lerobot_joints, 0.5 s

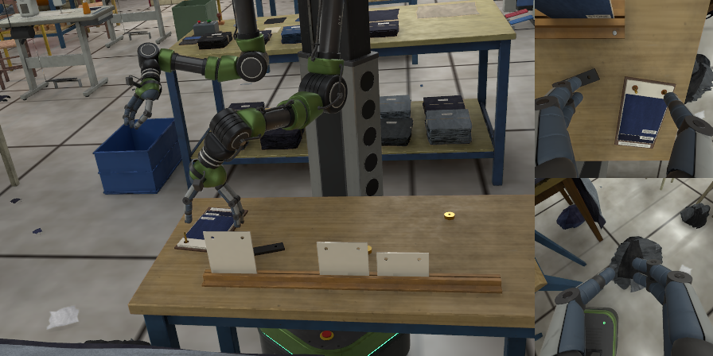R joints 44 -9 115 58 -107 43, 453 -356 1033, 67 6 -74, 9 -100 0, 24, tips 0 -21 145, 12 20 147, -12 20 147. L joints 9 8 92 33 -77 112, 573 244 956, 10 8 -99, 56 -83 -1, 115, tips 0 67 146, 12 -66 147, -12 -66 147. Torso joints 779. Base. Camera 1218 1368 1670, -53 -73 -44, -77 63 -12
{"right_j1.pos": 43.8, "right_j2.pos": -9.3, "right_j3.pos": 114.6, "right_j4.pos": 57.9, "right_j5.pos": -107.1, "right_j6.pos": 42.7, "right_grip.pos": 19, "right_thumb_x.pos": 0.0, "right_thumb_y.pos": -21.1, "right_thumb_z.pos": 145.4, "right_index_x.pos": 11.5, "right_index_y.pos": 20.0, "right_index_z.pos": 147.0, "right_middle_x.pos": -11.5, "right_middle_y.pos": 20.0, "right_middle_z.pos": 147.0, "left_j1.pos": 8.6, "left_j2.pos": 8.2, "left_j3.pos": 92.1, "left_j4.pos": 33.2, "left_j5.pos": -77.4, "left_j6.pos": 112.0, "left_grip.pos": 91, "left_thumb_x.pos": 0.0, "left_thumb_y.pos": 66.5, "left_thumb_z.pos": 145.9, "left_index_x.pos": 11.5, "left_index_y.pos": -65.5, "left_index_z.pos": 146.9, "left_middle_x.pos": -11.5, "left_middle_y.pos": -66.0, "left_middle_z.pos": 146.9, "t1.pos": 779.1, "forward.pos": 0.0, "left.pos": 0.0, "turn_left.pos": 0.0}

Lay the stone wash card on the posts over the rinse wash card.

{"right_j1.pos": 43.8, "right_j2.pos": -9.3, "right_j3.pos": 114.6, "right_j4.pos": 57.9, "right_j5.pos": -107.0, "right_j6.pos": 42.7, "right_grip.pos": 19, "right_thumb_x.pos": 0.0, "right_thumb_y.pos": -21.4, "right_thumb_z.pos": 145.5, "right_index_x.pos": 11.5, "right_index_y.pos": 19.9, "right_index_z.pos": 147.0, "right_middle_x.pos": -11.5, "right_middle_y.pos": 19.9, "right_middle_z.pos": 147.0, "left_j1.pos": 8.5, "left_j2.pos": -3.1, "left_j3.pos": 100.5, "left_j4.pos": 26.5, "left_j5.pos": -55.7, "left_j6.pos": 98.3, "left_grip.pos": 92, "left_thumb_x.pos": 0.0, "left_thumb_y.pos": 66.7, "left_thumb_z.pos": 146.0, "left_index_x.pos": 11.5, "left_index_y.pos": -65.7, "left_index_z.pos": 146.7, "left_middle_x.pos": -11.5, "left_middle_y.pos": -66.2, "left_middle_z.pos": 146.8, "t1.pos": 779.1, "forward.pos": 0.2, "left.pos": -0.1, "turn_left.pos": 0.0}
